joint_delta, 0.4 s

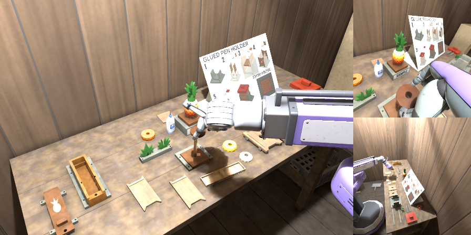R joints -60 84 32 -44 -75 122, 453 435 165, 30 30 -91, 71 -70 0, 24, tips 14 16 122, 17 76 123, 7 33 70, -8 29 64, -17 31 57. Torso joints 697. Base. Camera -182 705 756, 75 -23 -62, -29 -96 -1

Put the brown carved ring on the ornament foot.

R509472482493489546485t503522495i501478496m500500500r500500499l500499501 B500500500
